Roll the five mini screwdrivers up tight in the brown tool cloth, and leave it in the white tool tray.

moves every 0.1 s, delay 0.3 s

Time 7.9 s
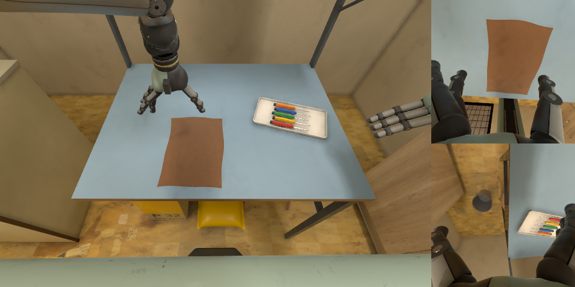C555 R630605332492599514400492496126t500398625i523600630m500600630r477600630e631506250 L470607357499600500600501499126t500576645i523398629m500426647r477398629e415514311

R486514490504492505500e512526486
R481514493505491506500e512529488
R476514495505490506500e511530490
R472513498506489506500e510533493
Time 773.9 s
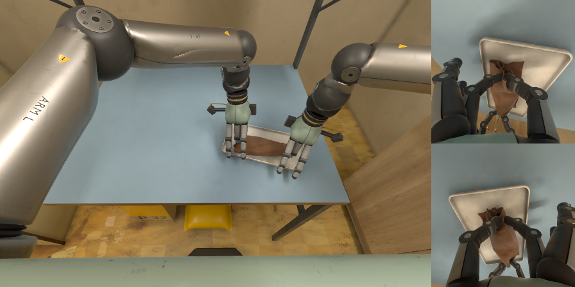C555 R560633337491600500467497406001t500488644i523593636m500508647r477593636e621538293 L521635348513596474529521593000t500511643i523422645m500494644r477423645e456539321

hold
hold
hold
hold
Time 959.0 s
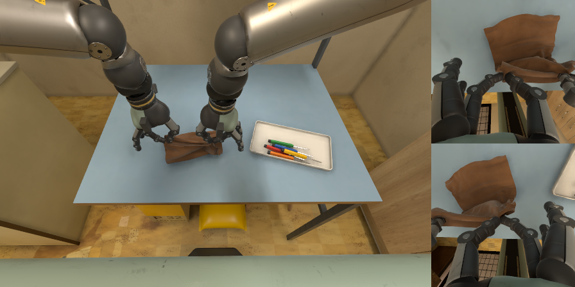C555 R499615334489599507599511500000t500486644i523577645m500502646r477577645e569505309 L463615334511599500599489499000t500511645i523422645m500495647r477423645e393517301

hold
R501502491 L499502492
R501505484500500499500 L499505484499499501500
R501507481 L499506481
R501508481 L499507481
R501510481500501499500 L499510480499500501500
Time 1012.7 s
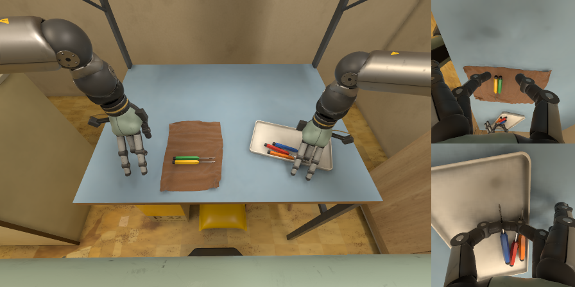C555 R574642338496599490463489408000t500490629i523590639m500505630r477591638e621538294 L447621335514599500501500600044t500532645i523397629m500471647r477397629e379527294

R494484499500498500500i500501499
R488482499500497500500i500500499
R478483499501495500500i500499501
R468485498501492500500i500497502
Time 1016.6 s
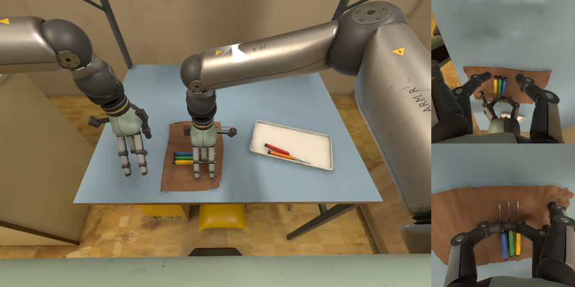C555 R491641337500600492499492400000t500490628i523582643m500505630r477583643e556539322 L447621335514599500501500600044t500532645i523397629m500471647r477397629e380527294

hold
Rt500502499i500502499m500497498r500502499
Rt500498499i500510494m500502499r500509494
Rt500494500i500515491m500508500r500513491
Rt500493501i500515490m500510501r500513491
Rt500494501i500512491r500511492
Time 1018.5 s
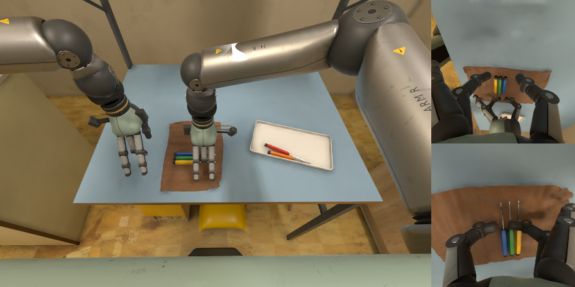C555 R491640337500600492499492400014t500483629i523600632m500515631r477602629e556538322 L447621335514599500501500600044t500532645i523397629m500471647r477397629e380527294

R505486500
R509484502501502500500
R517484505502504500500
R527484508503505499500e522485496
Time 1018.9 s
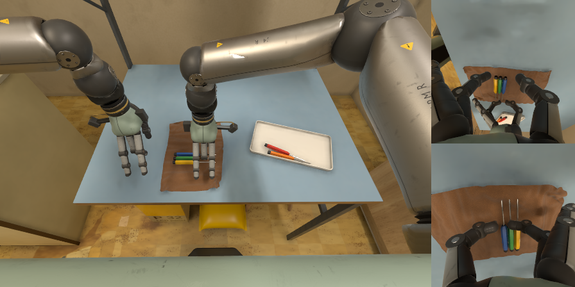C555 R492636338500600492499492400014t500483629i523600632m500515631r477602629e557536322 L447621335514599500501500600044t500532645i523397629m500471647r477397629e380527294

R535487510504506499500e525478493
R540490512505506499500e528483493
R544494514505507499500e533491493
R547497515504507499500
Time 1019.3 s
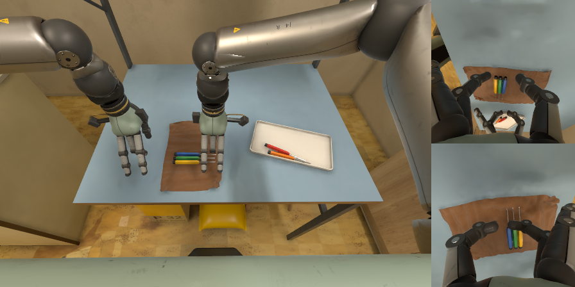C555 R500629341500600495493495400014t500483629i523600631m500515631r477602629e564531321 L447621335514599500501500600044t500532645i523397629m500471647r477397629e380527294

R547498516504507499500
R547498515505507499500
R548498515505507499500
R548498515505507499500
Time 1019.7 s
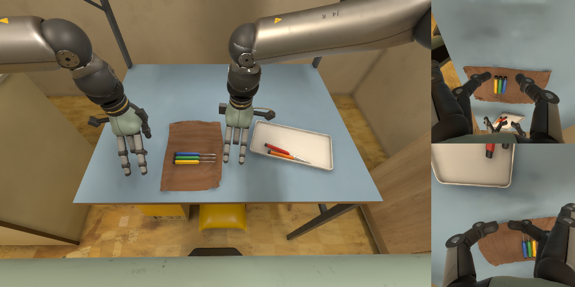C555 R519627347502600502483502402014t500483629i523600631m500515631r477602629e578526317 L447621335514599500501500600044t500532645i523397629m500471647r477397629e380527294

R548498515505508499500e528498487
R547498516505508499500e528503487
R541501514505506499500
R533507510503504499500
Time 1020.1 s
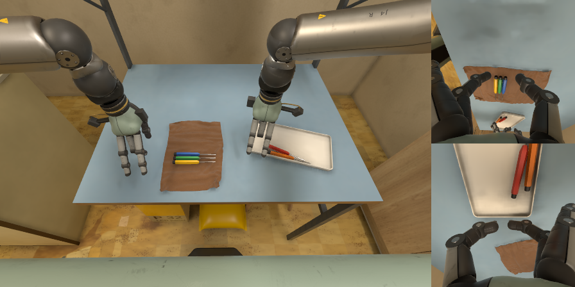C555 R538626354503600508474509404014t500483629i523600631m500515631r477602629e593526312 L447621335514599500501500600044t500532645i523397629m500471647r477397629e379527294

R526510508502503499500
R523512507502503499500
R517509505502502500500
R508504501501501500500
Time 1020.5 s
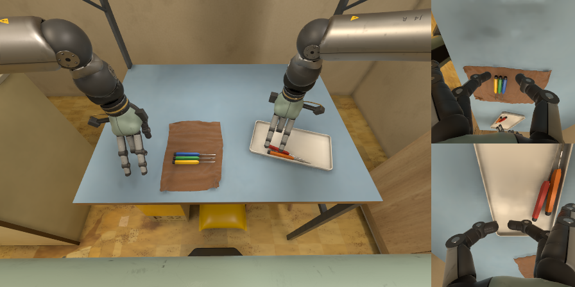C555 R556628360505599514464515408014t500483629i523600631m500515631r477602629e604528306 L447621335514599500501500600044t500532645i523397629m500471647r477397629e379527294

R502500499
hold
hold
hold
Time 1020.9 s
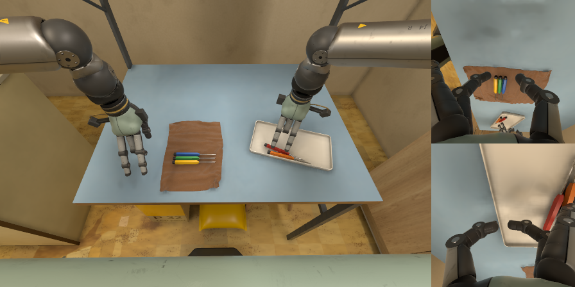C555 R562632362506599516462517409014t500483629i523600631m500515631r477602629e607530305 L447621335514599500501500600044t500532645i523397629m500471647r477397629e379527294

hold
R499499499
hold
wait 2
R499499499502502499500
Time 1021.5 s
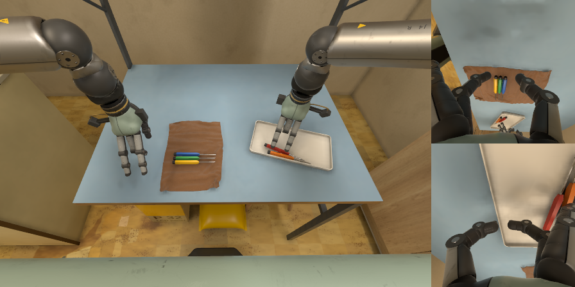C555 R562632362506599516462517409014t500483629i523600631m500515631r477602629e607530305 L447621335514599500501500600044t500532645i523397629m500471647r477397629e379527294

R498498500506504497500
R497499500507505497500
R498501500
R500504500
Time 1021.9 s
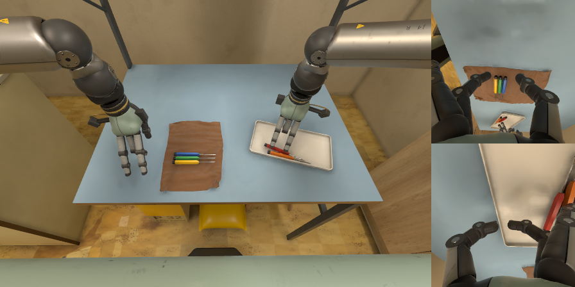C555 R562632362508598518460519410014t500483629i523600631m500515631r477602629e607530305 L447621335514599500501500600044t500532645i523397629m500471647r477397629e379527294

R501505500
R500505499
R500504498i500505496
R500498499
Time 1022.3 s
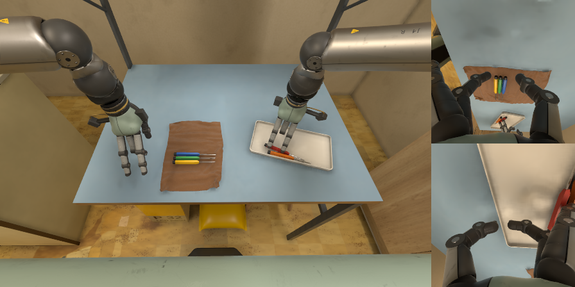C555 R562633363511597522458525413014t500483629i523600631m500515631r477602629e606531306 L447621335514599500501500600044t500532645i523397629m500471647r477397629e379527294

Ri500504496
Ri500499500
Ri500498501
Ri500498502
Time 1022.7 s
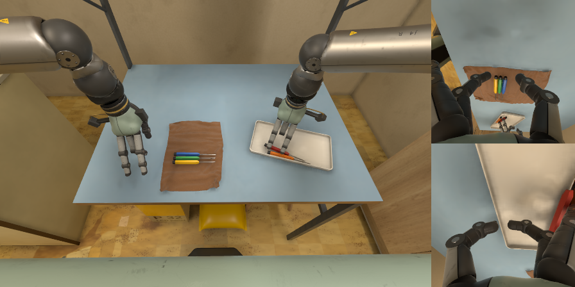C555 R561633363510597522458524413014t500483629i523604628m500515631r477603629e606531306 L447621335514599500501500600044t500532645i523397629m500471647r477397629e379527294

hold
hold
R501499502500499500500
R501499504500498500500
R500501506500497500500
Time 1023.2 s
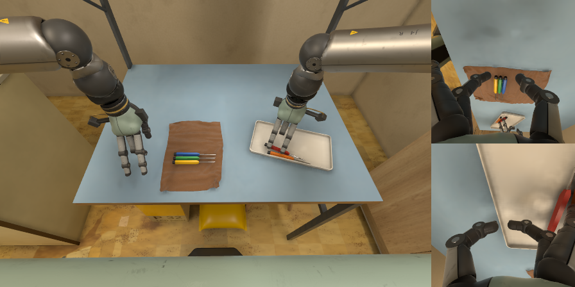C555 R561633363511597522458524413014t500483629i523603628m500515631r477603629e606531306 L447621335514599500501500600044t500532645i523397629m500471647r477397629e379527294

R500502508500497500500
R500501509500497500500
R500501509500496500500
R499501511501494500500i500499501
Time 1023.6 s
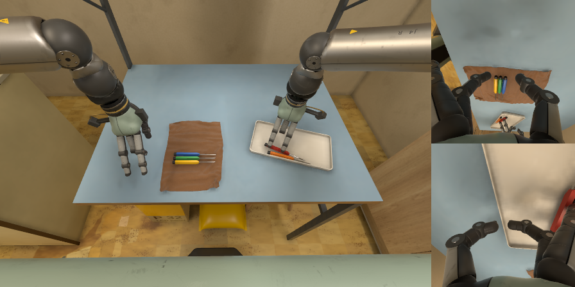C555 R562633365510597522460524412014t500483629i523603629m500515631r477603629e606531306 L447621335514599500501500600044t500532645i523397629m500471647r477397629e379527294

R499500512501493500500
R499500511501494500500
R498500510501494500500i500498502
R498500507501495500500r500498502
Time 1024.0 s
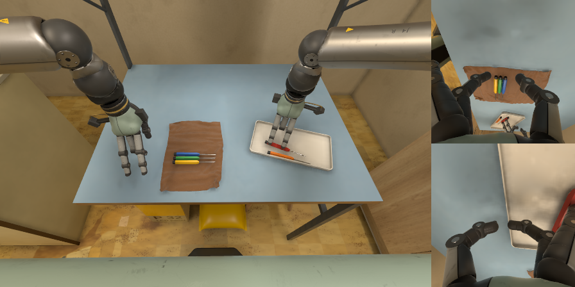C555 R561634370508597522466524409014t500483629i523604628m500515631r477604628e604532308 L447621335514599500501500600044t500532645i523397629m500471647r477397629e379527294

R499500505501497499500
Ri500499501
hold
R501500499501500500500r500497503
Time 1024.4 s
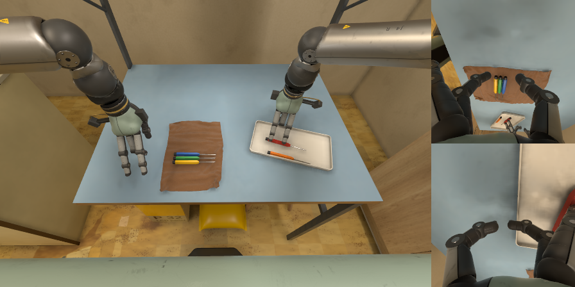C555 R560634374506597523474524406014t500483629i523604628m500515631r477604628e602533309 L447621335514599500501500600044t500532645i523397629m500471647r477397629e379527294

hold
R500499499 L503500499t500502500m500498500
R500496498 L510504498500500498500
R501493496r500497503 L516507498500500497500t500501500
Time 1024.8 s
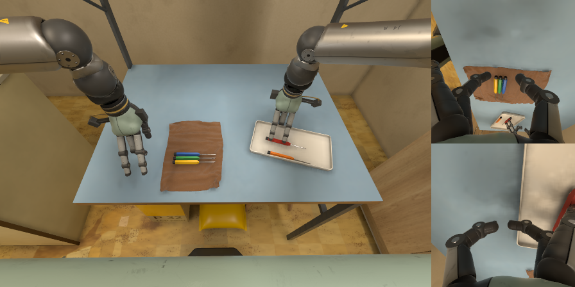C555 R560634375506597523476524406014t500483629i523604628m500515631r477604628e602533309 L447621335514599500501500600044t500532645i523397629m500471647r477397629e379527294

R502491494500500500500i500498501r500499501 L518508498500500496500
R503492489497501501500i500499501r500501499 L519508497500500496500
R507494479493502502500 L519509497500500496500
R510497471491503503500 L519509497500500496500
